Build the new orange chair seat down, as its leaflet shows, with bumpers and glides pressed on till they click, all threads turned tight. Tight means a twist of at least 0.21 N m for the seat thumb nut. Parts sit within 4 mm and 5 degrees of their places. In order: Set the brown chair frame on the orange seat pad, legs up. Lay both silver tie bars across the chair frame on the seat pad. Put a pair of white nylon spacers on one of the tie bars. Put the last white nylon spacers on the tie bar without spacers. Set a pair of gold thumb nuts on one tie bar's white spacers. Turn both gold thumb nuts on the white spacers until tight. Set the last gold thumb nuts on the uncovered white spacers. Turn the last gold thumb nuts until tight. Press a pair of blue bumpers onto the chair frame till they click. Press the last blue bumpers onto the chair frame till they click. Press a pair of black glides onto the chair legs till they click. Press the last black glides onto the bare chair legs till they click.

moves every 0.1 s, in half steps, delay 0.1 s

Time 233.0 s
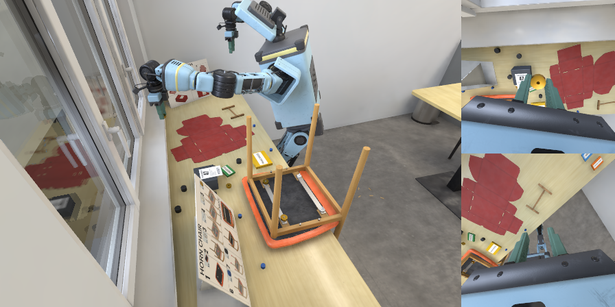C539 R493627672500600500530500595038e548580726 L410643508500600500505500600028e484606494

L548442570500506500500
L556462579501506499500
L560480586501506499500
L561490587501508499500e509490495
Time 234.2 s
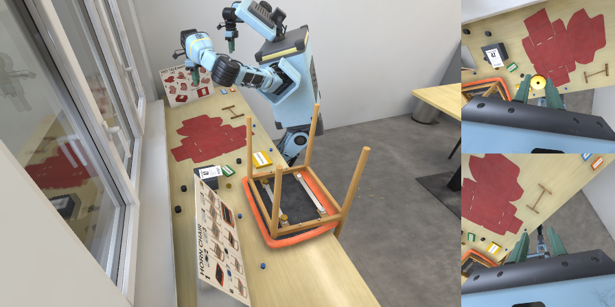C539 R493627672500600500530500595038e548580726 L448629562499600499522501598028e486594497

L562494592501508499500e486468547
L561494590501508499500
L559494584501508499500
L555496577501508499500
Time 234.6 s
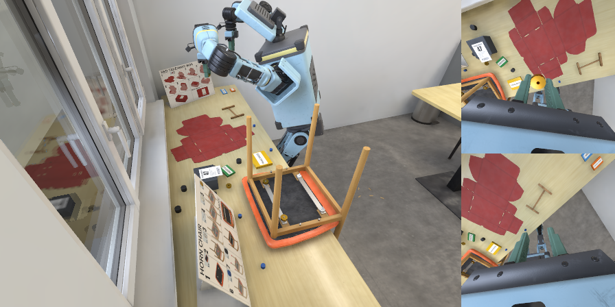C539 R493626672500600500530500595038e548580726 L461628582500600499527501596028e483587508

L542496559
L526498538501502501500
L512498519
hold
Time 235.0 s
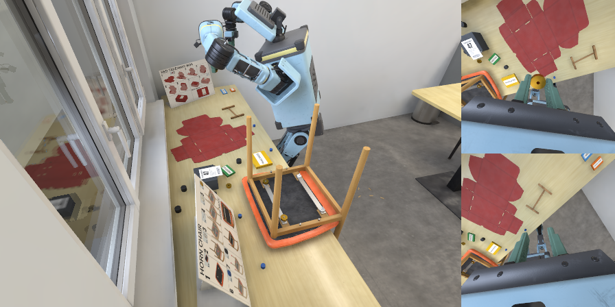C539 R493627672500600500530500595038e548580726 L469627593499600500530501595028e481583517

L500500500
hold
hold
B495501503
B487504508
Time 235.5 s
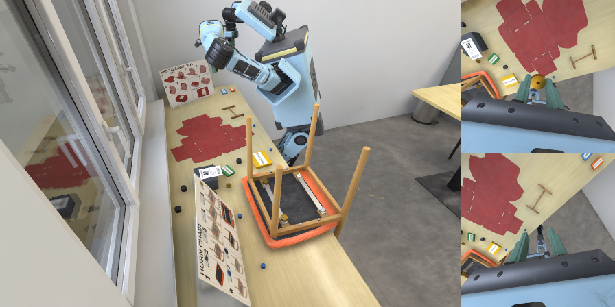C539 R493627672500600500530500596038e548580726 L469627593499600500530500595028e481583518

B477507514
B467510519
B459512523
B452513528
